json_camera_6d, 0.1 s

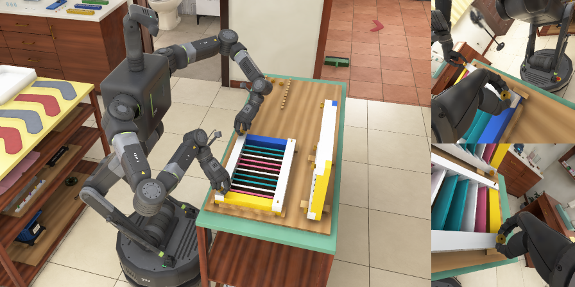R 18 172 1525, 4 77 63, 72 42 -55, 19, tips 15 29 124, 23 63 125, 6 63 125, -10 43 56, -22 42 51. L 124 -58 1808, 3 78 62, 74 -44 52, 17, tips 16 -30 124, 24 -62 125, 5 -63 124, -10 -43 56, -22 -42 51. Base. Camera 1171, -3 -78 -63
{"right": {"position": [0.018, 0.172, 1.525], "rotation": [0.693, -0.475, 0.543, 0.720, 0.417, -0.554], "gripper": 0.019, "thumb": [0.015, 0.029, 0.124], "index": [0.023, 0.063, 0.125], "middle": [0.006, 0.063, 0.125], "ring": [-0.010, 0.043, 0.056], "little": [-0.022, 0.042, 0.051]}, "left": {"position": [0.124, -0.058, 1.808], "rotation": [-0.676, -0.442, 0.590, 0.736, -0.439, 0.515], "gripper": 0.017, "thumb": [0.016, -0.030, 0.124], "index": [0.024, -0.062, 0.125], "middle": [0.005, -0.063, 0.124], "ring": [-0.010, -0.043, 0.056], "little": [-0.022, -0.042, 0.051]}, "base": [0.000, 0.000, 0.000]}

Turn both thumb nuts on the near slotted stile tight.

{"right": {"position": [0.018, 0.172, 1.526], "rotation": [0.905, -0.286, 0.314, 0.424, 0.559, -0.713], "gripper": 0.003, "thumb": [0.017, 0.047, 0.119], "index": [0.022, 0.056, 0.123], "middle": [0.005, 0.057, 0.122], "ring": [-0.010, 0.044, 0.055], "little": [-0.022, 0.042, 0.051]}, "left": {"position": [0.125, -0.059, 1.806], "rotation": [-0.359, -0.572, 0.737, 0.933, -0.244, 0.265], "gripper": 0.003, "thumb": [0.016, -0.047, 0.118], "index": [0.023, -0.053, 0.122], "middle": [0.005, -0.057, 0.121], "ring": [-0.010, -0.043, 0.055], "little": [-0.021, -0.041, 0.051]}, "base": [0.000, 0.000, 0.000]}
